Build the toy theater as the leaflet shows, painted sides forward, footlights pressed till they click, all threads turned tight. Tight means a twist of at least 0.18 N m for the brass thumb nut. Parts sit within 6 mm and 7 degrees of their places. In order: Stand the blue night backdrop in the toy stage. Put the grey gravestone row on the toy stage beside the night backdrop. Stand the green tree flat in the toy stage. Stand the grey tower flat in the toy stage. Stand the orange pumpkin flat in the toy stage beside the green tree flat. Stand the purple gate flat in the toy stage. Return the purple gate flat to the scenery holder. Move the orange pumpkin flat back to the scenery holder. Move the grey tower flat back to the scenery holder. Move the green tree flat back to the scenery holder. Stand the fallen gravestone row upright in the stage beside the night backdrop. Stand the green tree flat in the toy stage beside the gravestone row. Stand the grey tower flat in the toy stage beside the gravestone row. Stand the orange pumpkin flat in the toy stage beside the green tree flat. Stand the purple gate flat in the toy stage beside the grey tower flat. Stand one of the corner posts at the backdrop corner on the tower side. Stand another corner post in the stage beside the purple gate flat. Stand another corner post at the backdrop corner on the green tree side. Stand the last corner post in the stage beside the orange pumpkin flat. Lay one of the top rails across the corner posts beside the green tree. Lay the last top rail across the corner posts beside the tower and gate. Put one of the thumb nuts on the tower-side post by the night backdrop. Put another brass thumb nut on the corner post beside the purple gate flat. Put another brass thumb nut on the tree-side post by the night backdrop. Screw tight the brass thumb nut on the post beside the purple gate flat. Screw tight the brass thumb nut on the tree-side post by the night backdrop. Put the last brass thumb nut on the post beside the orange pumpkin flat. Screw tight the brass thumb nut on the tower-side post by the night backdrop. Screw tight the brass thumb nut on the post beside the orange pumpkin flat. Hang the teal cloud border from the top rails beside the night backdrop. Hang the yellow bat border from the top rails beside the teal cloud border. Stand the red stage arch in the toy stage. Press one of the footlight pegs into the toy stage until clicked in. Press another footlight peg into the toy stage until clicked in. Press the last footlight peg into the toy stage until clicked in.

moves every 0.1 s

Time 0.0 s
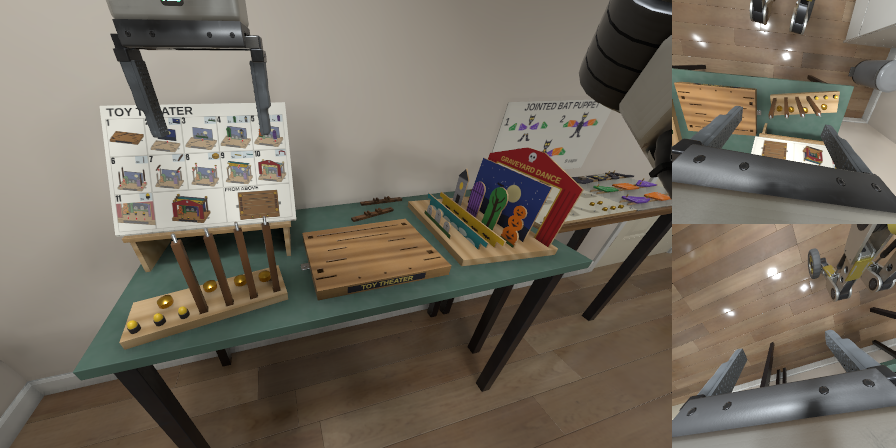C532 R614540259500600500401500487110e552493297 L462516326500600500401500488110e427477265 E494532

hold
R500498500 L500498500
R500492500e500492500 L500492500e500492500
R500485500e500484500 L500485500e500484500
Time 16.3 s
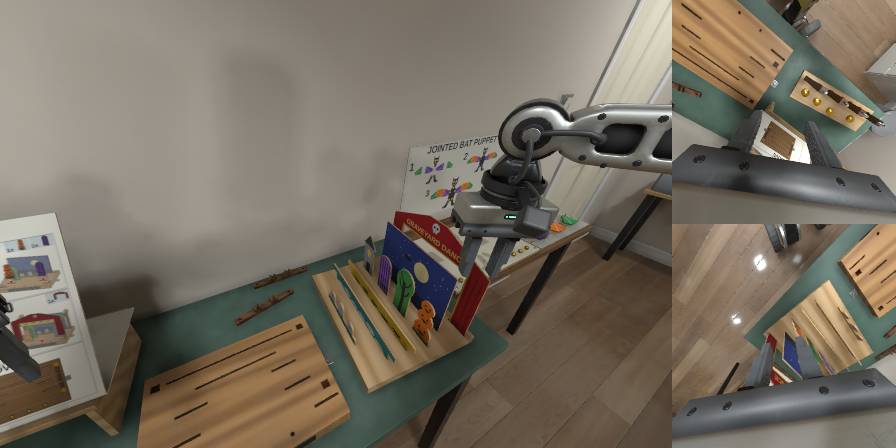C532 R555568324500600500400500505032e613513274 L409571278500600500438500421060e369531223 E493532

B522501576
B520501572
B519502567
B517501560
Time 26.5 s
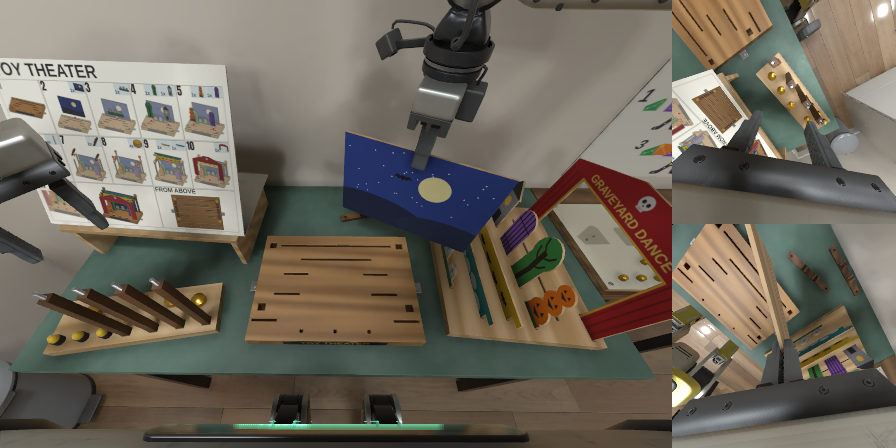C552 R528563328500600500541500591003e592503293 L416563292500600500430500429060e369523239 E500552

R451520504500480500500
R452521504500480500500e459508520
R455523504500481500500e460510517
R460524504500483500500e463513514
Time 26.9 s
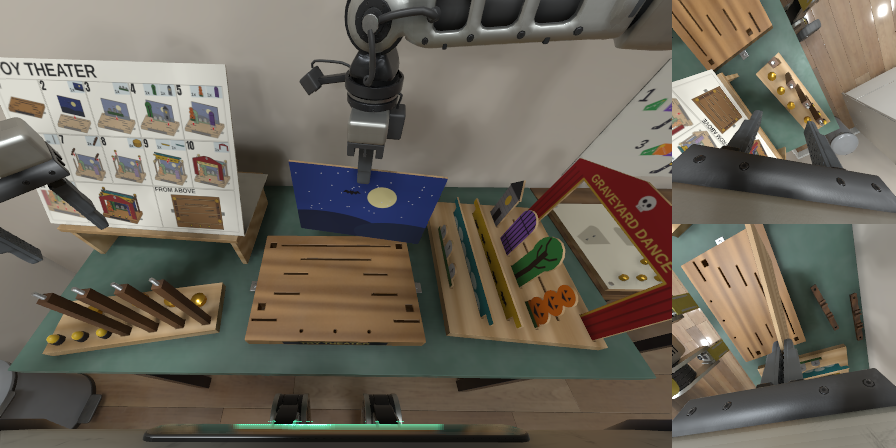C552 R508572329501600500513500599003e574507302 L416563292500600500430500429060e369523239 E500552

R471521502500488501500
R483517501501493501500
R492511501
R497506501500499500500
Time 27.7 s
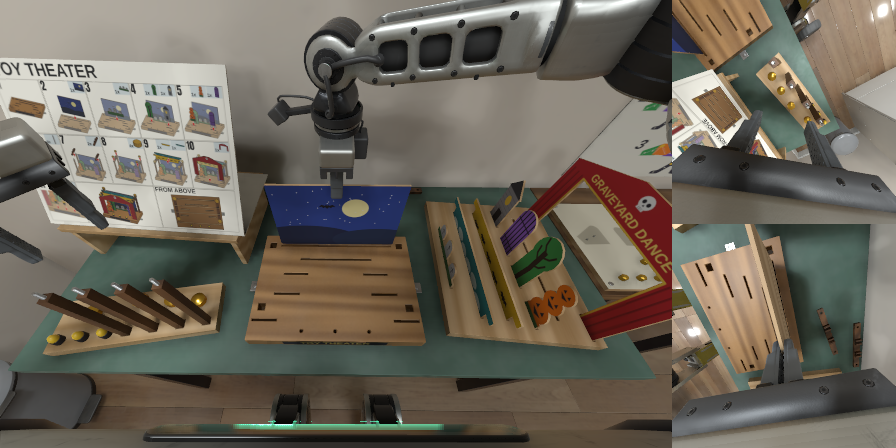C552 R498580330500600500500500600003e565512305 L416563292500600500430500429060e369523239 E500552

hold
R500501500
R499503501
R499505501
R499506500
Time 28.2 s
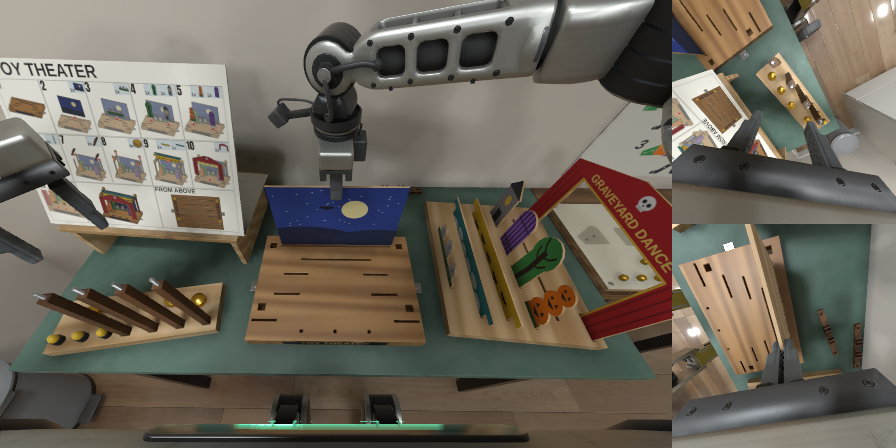C552 R498582330500600500500500600003e565513306 L416563292500600500430500429060e369523239 E500552

R499505500
R499505500
R500505500
R500506500
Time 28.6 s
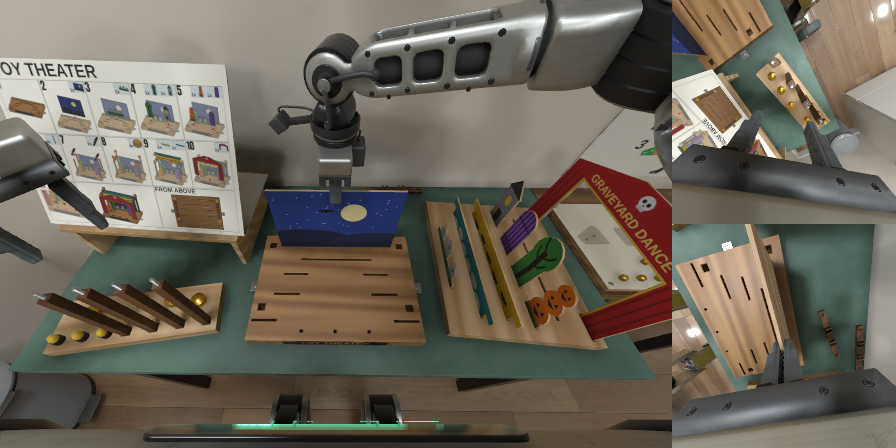C552 R498584330500600500500500600003e565514306 L416563292500600500430500429060e369523239 E500552

R500505500
R500505500
R500506500
R500505500
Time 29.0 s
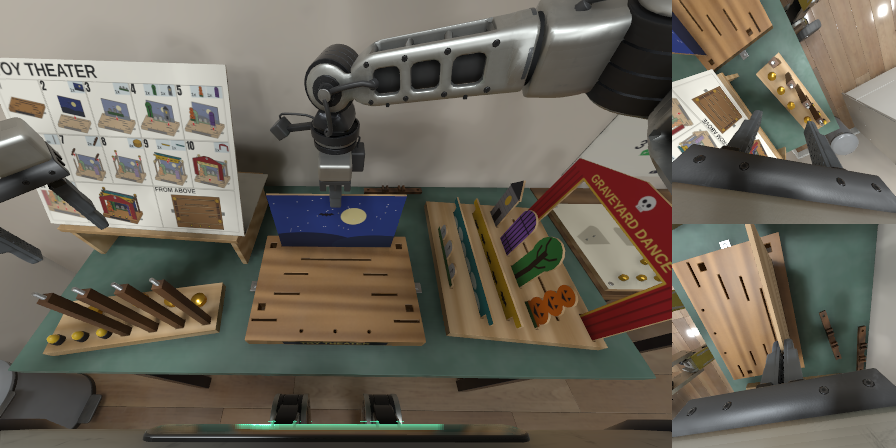C552 R498587330500600500500500600003e564515306 L416563292500600500430500429060e369523239 E500552

hold
R500500500
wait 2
R500500500500500500521
hold
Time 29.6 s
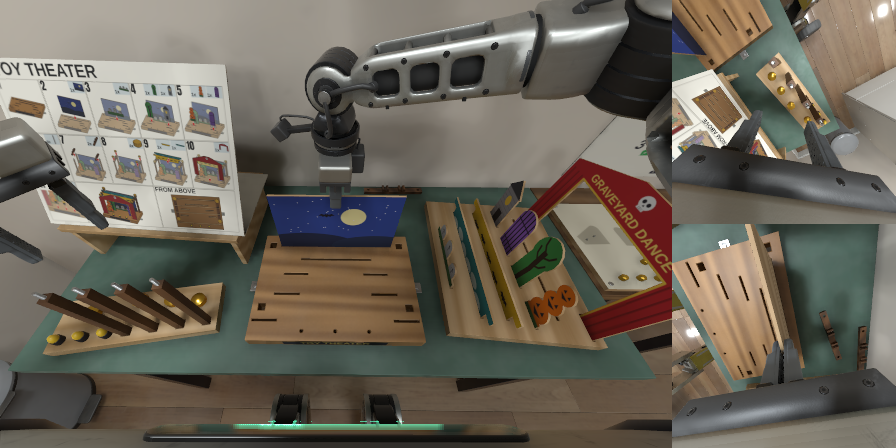C552 R498587330500600500500500600017e564516306 L416563292500600500430500429060e369523239 E500552

hold
hold
R501497500
R502488500
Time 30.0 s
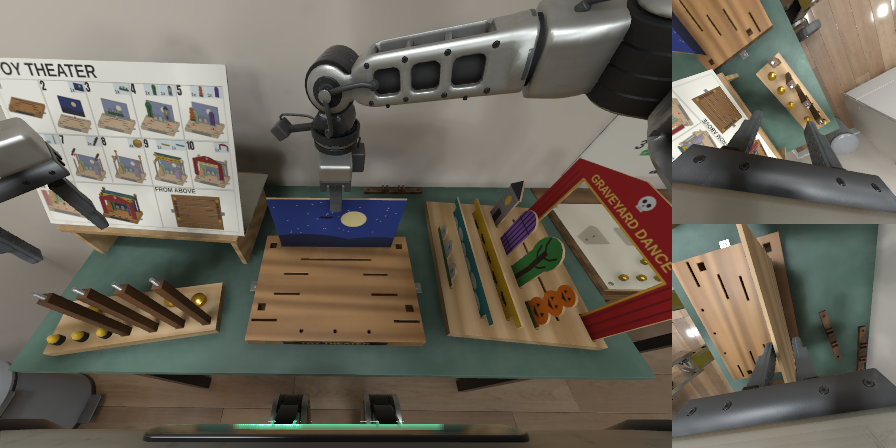C552 R498586330500600500500500600024e564516306 L416563292500600500430500429060e369523239 E500552

R508478501500501499500
R521472502500501497500
R534472504500501496513
R546481505500502495500
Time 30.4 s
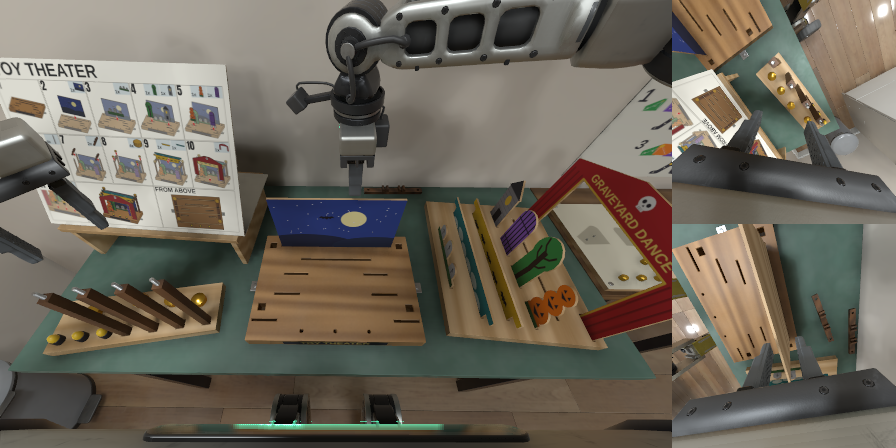C552 R509575332504600501501499600037e571510304 L416563292500600500430500429060e369523239 E500552

R553492506499502494500
R555502506499502494500e532497488
R555508506500502494500e529499488
R554514506500502493500e527503488
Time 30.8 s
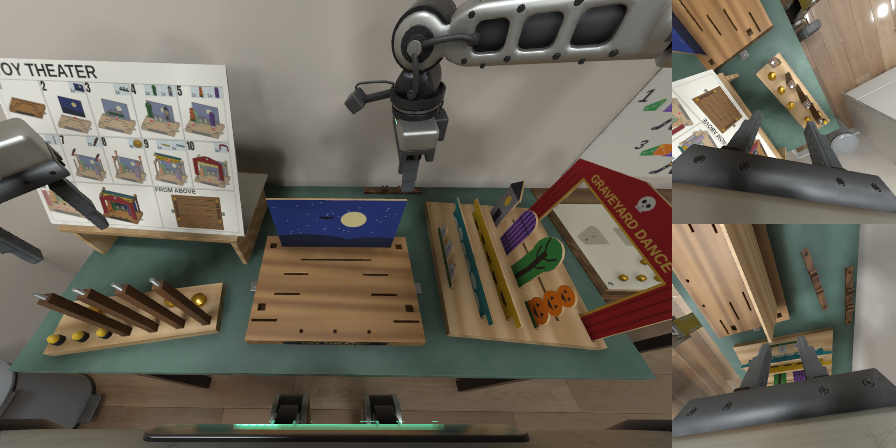C552 R533576334513599500505500600037e585508299 L416563292500600500430500429060e369523239 E500552

R552519506499501493500e525508489
R550524505499501494500e522510490
R548528505500502495500
R543533505500502495500
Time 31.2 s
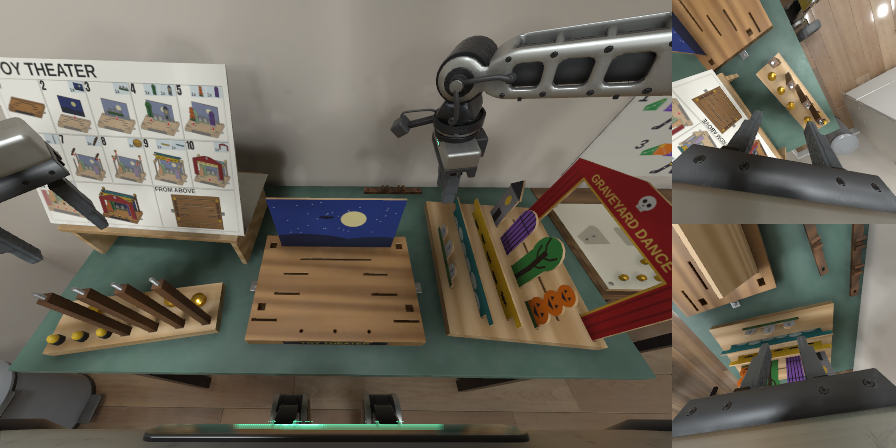C552 R554587337521598499507500600037e595512294 L416563292500600500430500429060e369523240 E500552

R537538504500501495500
R527543503500501496500
R518542502
R509532501500500499500
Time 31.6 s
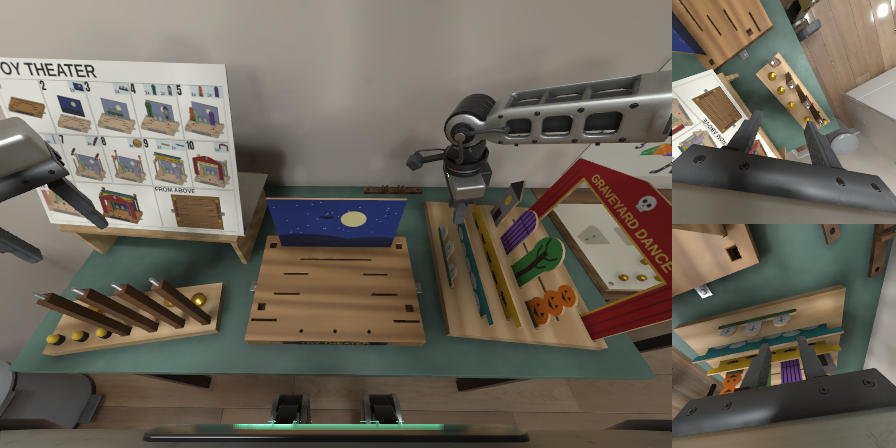C552 R565605338526597498508500600037e598521293 L416563292500600500430500429060e369523239 E500552

R502521501
R499512500
R500506500
hold
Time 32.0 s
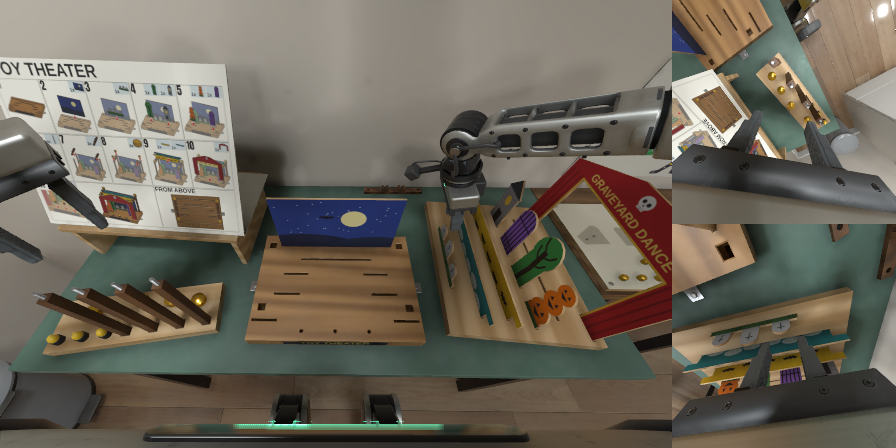C552 R565609338526597498508500600037e597524294 L416563292500600500430500429060e369523239 E500552

hold
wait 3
R499507500
R499515499
R499520499
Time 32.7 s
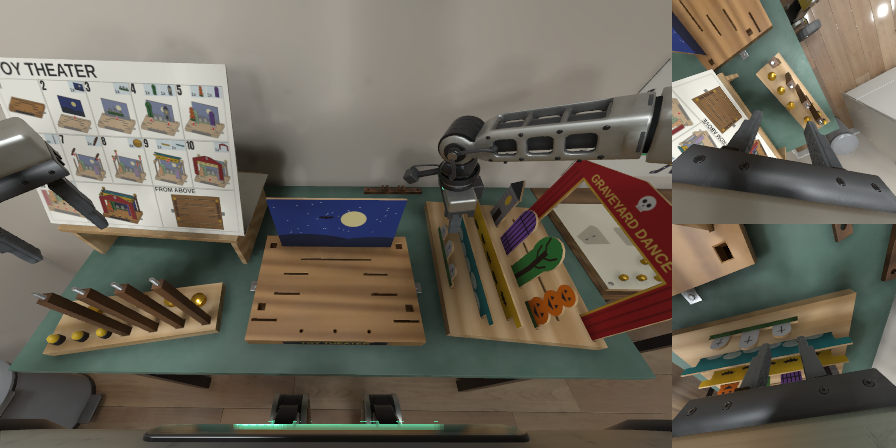C552 R565613338526597498508500600037e596526295 L416563292500600500430500429060e369523240 E500552

R499521500
R499518500
R499513500e494504504
R499507500
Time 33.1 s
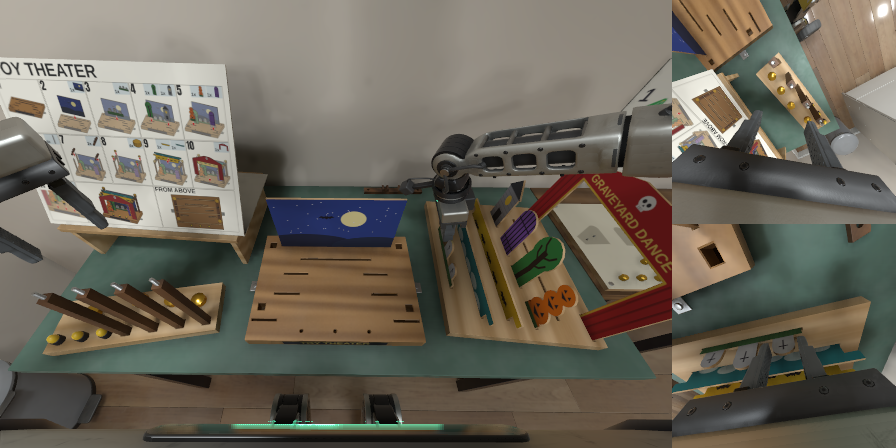C552 R564620338526597498508500600037e594529296 L416563292500600500430500429060e369523239 E500552

hold
hold
R500499500500500500463
hold
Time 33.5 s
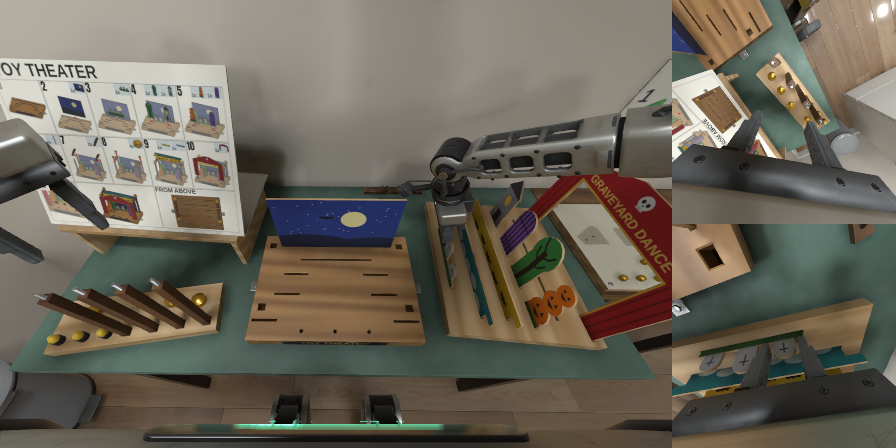C552 R564621338526597498508500600029e594529297 L416563292500600500430500429060e369523239 E500552

R500500500
hold
hold
hold
R500491500
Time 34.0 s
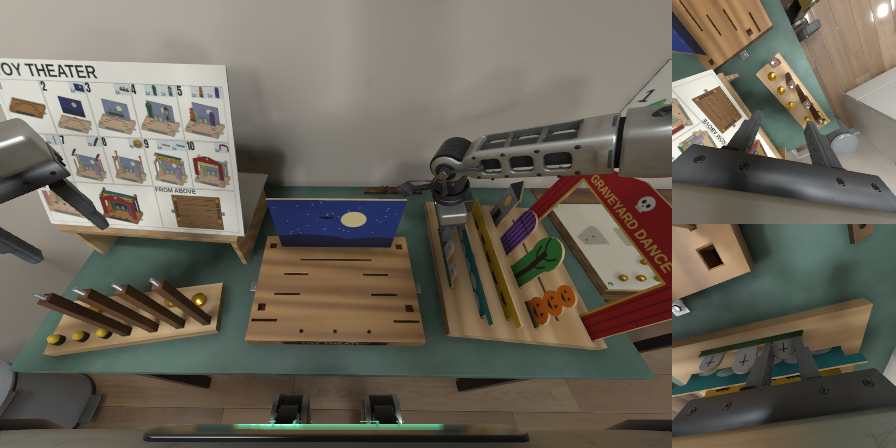C552 R564621338526597498508500600029e594529297 L416563292500600500430500429060e369523239 E500552

R500480500
R500468500
R499459499
R495452499500497500500
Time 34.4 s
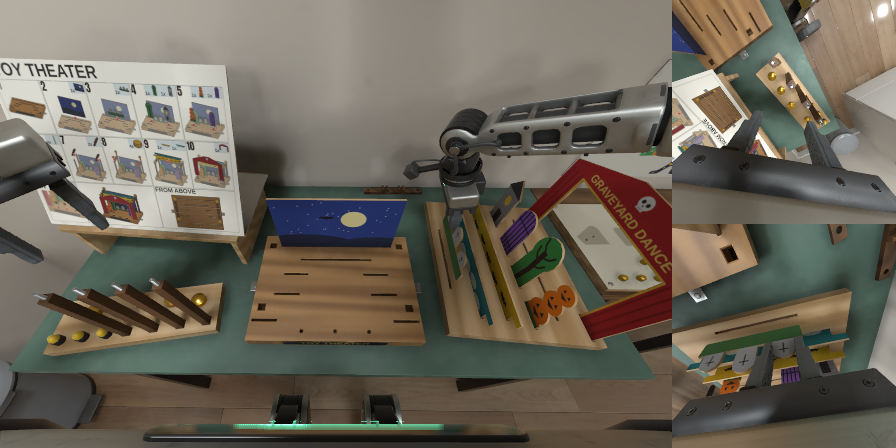C552 R564606338526597499507499600029e597523294 L416563292500600500430500429060e369523239 E500552

R489449498499493500500
R482450497499489500500
R474453496500485500500
R467457494500480500500e490476501
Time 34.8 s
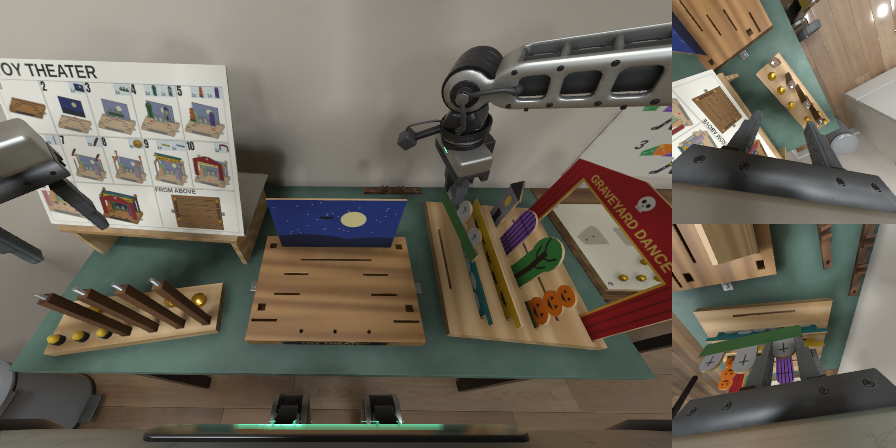C552 R555585336525597504488499599029e597513293 L416563292500600500430500429060e369523239 E500552

R463461493500477500500e484477504
R459466492500475500500
R455470492499473500500
R452475491499471500500
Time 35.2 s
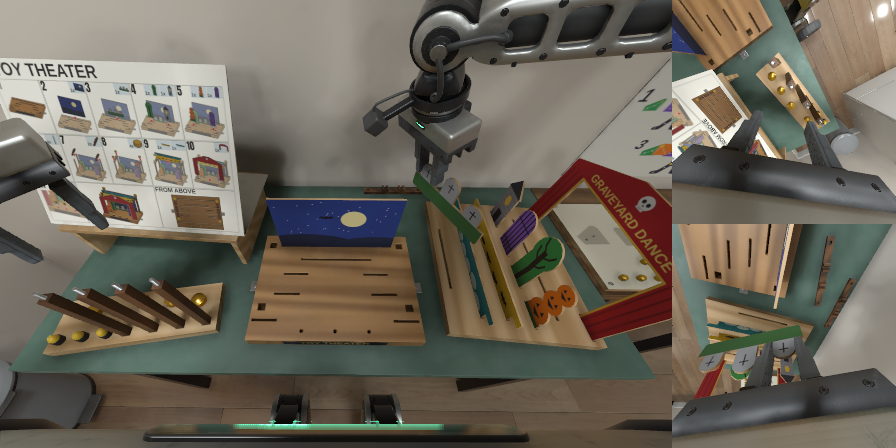C552 R536570332523597513451500587029e589504295 L416563292500600500430500429060e369523239 E500552

R450480491500470500500
R448486490500469500500
R446492490500468500500e468493510
R446501490500468501500e467497510
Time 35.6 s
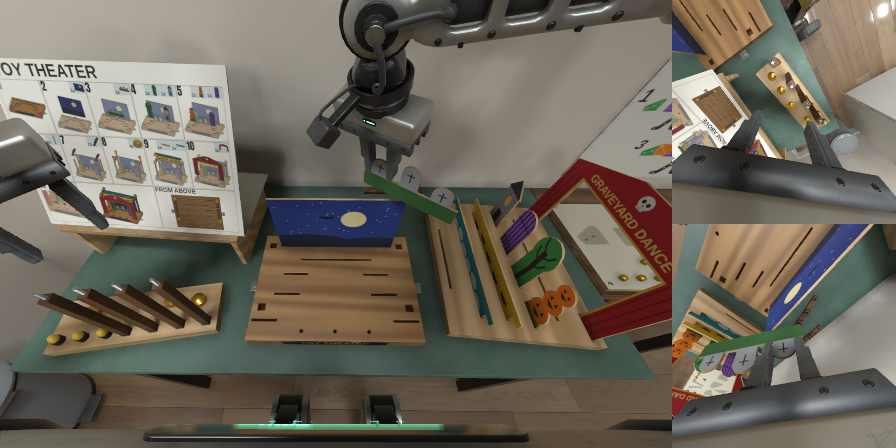C552 R513565328515596522417500555029e577501299 L416563292500600500430500429060e369523239 E500552

R447509490500469501500
R450520490500471501500
R455530490500473500500
R464539492500478500500
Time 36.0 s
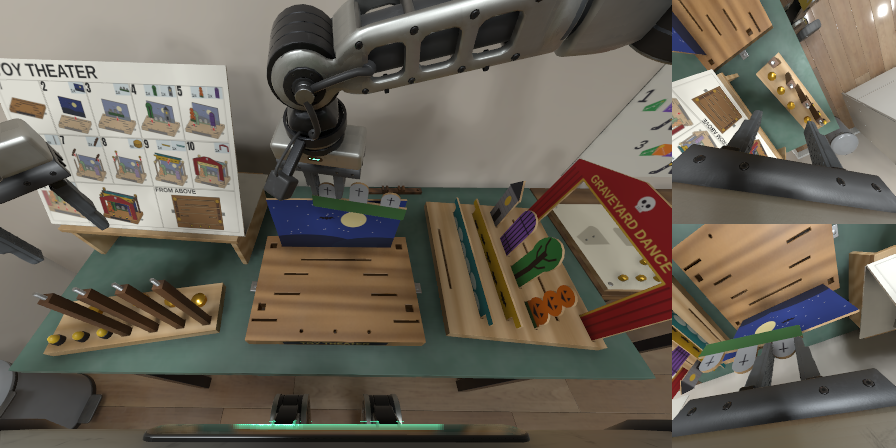C552 R493575323505597526401501516029e562505304 L416564292500600500430500429060e369523239 E500552

R473546494500484501500
R481551496500489501500
R488553497500493500500
R494552499500496500500
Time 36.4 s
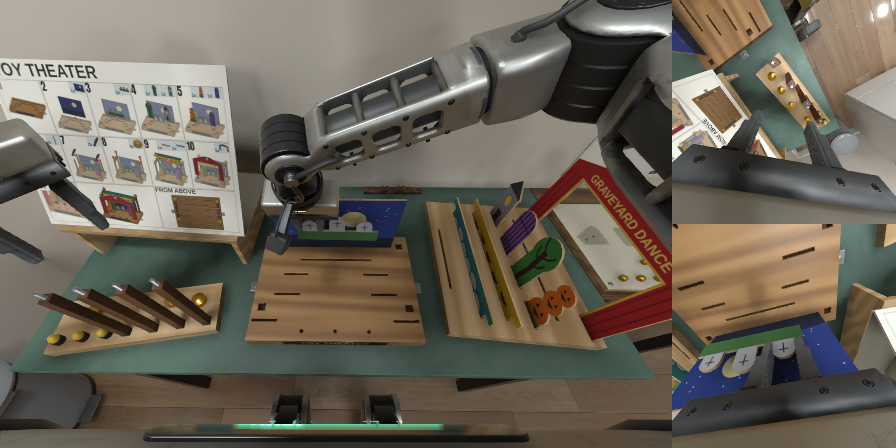C552 R485597321501597526400500501029e553517307 L416564292500600500430500429060e369523239 E500552

R498548500
R500537500
R500524499
R500513500
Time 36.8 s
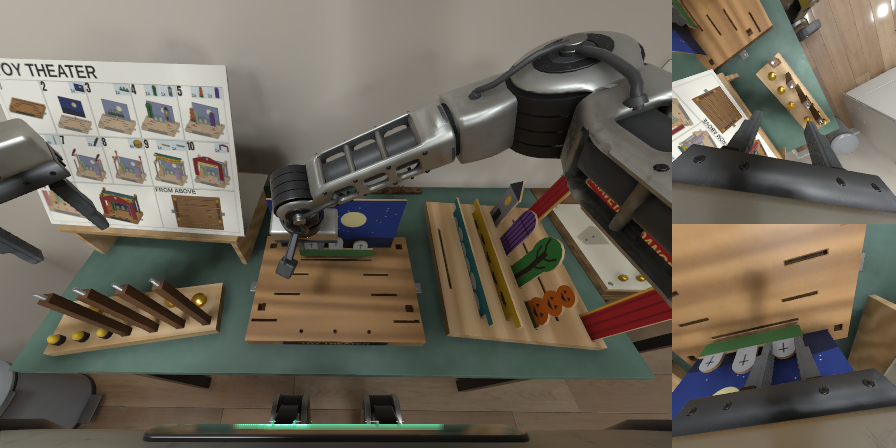C552 R485611321500597526400500500029e550527308 L416564292500600500430500429060e369523239 E500552

R500506500
R501502500
hold
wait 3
R500500501501500499500
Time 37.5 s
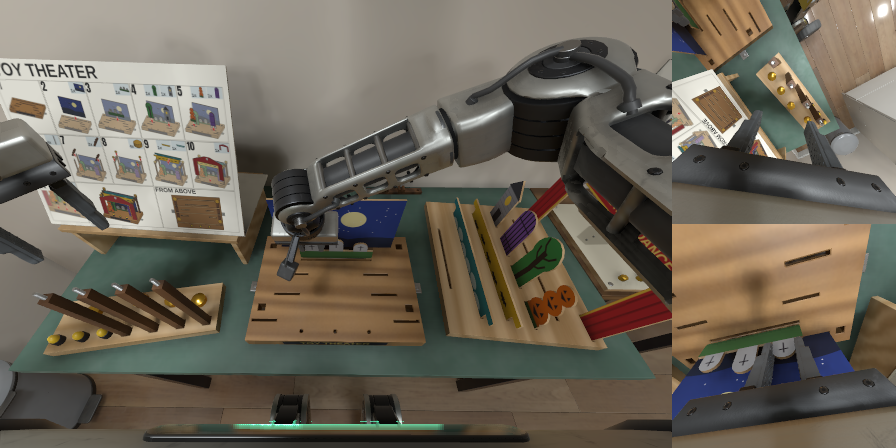C552 R485612321500597526400500500029e550528308 L416564292500600500430500429060e369523239 E500552

R499500501502501499500
R499500500
hold
hold
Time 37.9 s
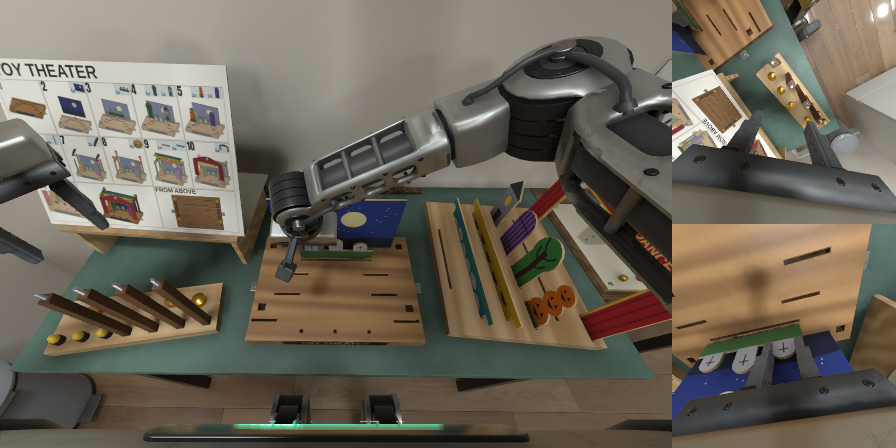C552 R485612322501596528400501501029e549528308 L416564292500600500430500429060e369523239 E500552

hold
R500501500
R500503500
R500505500
R500506500
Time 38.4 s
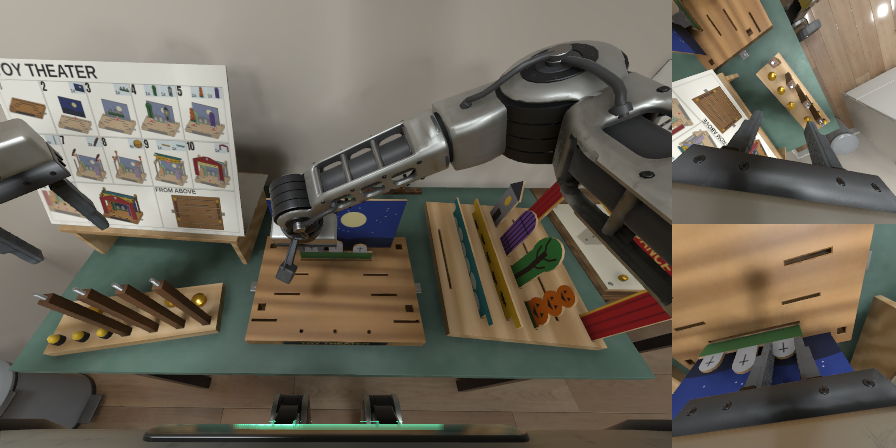C552 R485614322501596527400501501029e549528307 L416564292500600500430500429060e369523239 E500552

R500506500
R500506499
R500506499
R500508500
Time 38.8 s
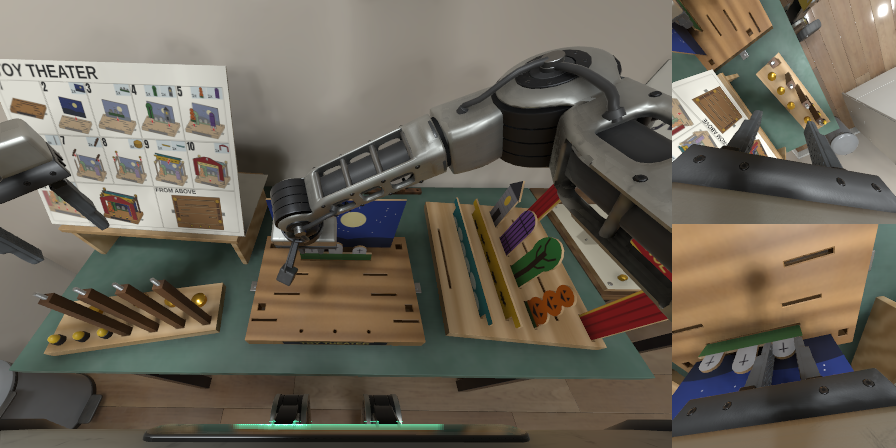C552 R485615322501596528400501501029e549530308 L416563292500600500430500429060e369523240 E500552

R500500500
hold
hold
hold
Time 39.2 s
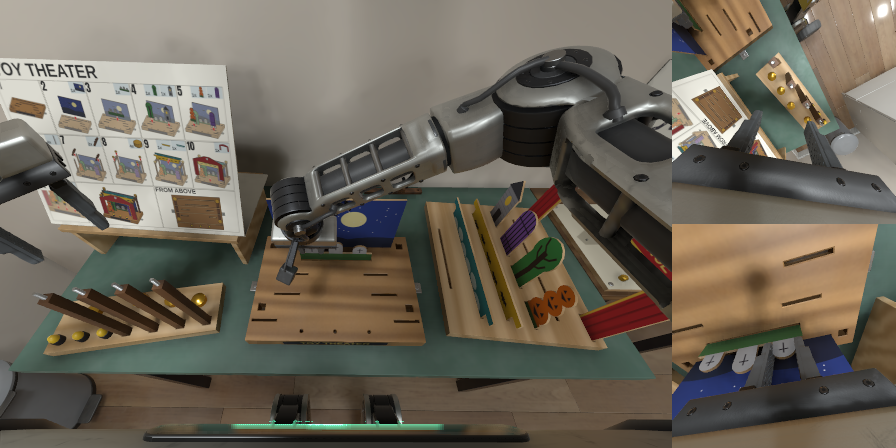C552 R485615322501596527400501501029e549529308 L416564292500600500430500429060e369523239 E500552

hold
hold
R501499500502500499500
R501499500504500499500
R500498499504500500500
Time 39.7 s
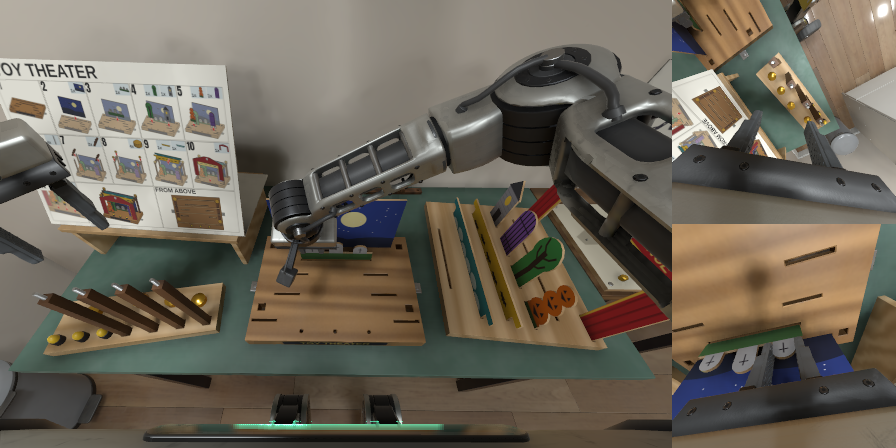C552 R485615322502595530400502501029e548529307 L416563292500600500430500429060e369523239 E500552

R500498500503500500500
hold
R500500500
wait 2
R500501500
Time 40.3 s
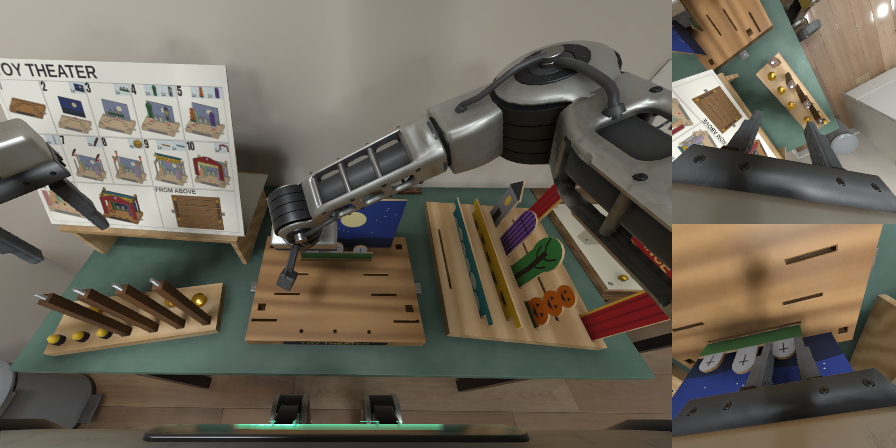C552 R485614322502594533400502501029e548529307 L416564292500600500430500429060e369523239 E500552

R500504500
R500506500
R499506500
R500500500
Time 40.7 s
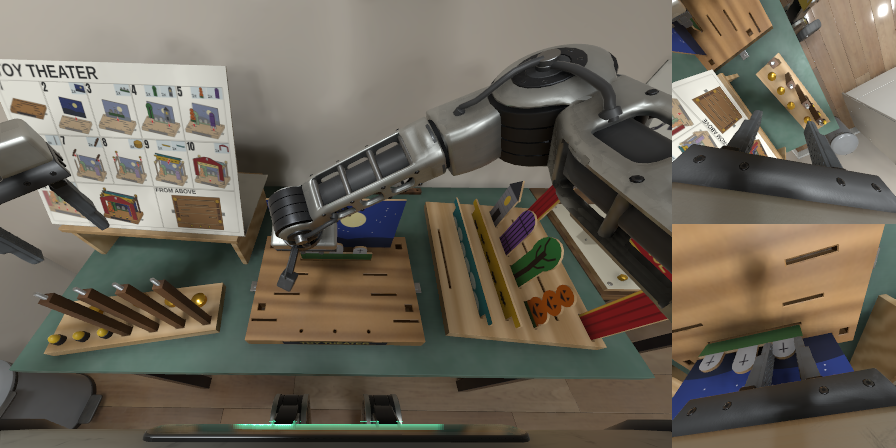C552 R485615322502594533400501501029e548529308 L416563292500600500430500429060e369523240 E500552

hold
hold
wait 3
R499500500
R499502500
